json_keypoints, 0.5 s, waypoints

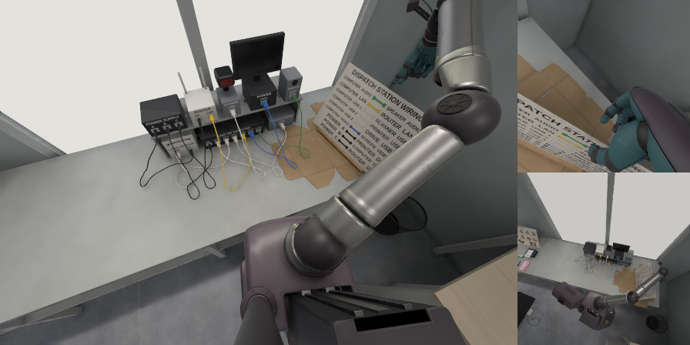R 554 -415 332, -15 32 -94, 39 -85 -35, 21, tips 15 22 124, 15 72 125, 6 43 74, -10 40 66, -21 39 60. Base. Head -6 61. Camera 8 144 750, 48 -5 -87, -11 -99 0
{"arm": {"points": [571.4, -452.7, 444.5, 545.6, -397.5, 339.2, 561.8, -432.3, 324.9], "thumb": [15.0, 21.7, 124.3], "index": [15.3, 71.8, 125.4], "middle": [6.5, 43.5, 74.5], "ring": [-10.0, 40.4, 66.2], "little": [-20.9, 38.8, 59.6]}, "base": [0.0, 0.0, 0.000], "head": [-0.111, 1.061]}

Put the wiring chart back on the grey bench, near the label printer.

{"arm": {"points": [570.3, -440.1, 397.7, 544.7, -384.9, 292.2, 561.4, -420.0, 277.9], "index": [15.1, 71.6, 125.7], "middle": [6.4, 43.6, 74.8], "ring": [-10.1, 40.8, 66.2], "little": [-21.1, 39.3, 59.3]}, "base": [0.0, 0.1, 0.000]}
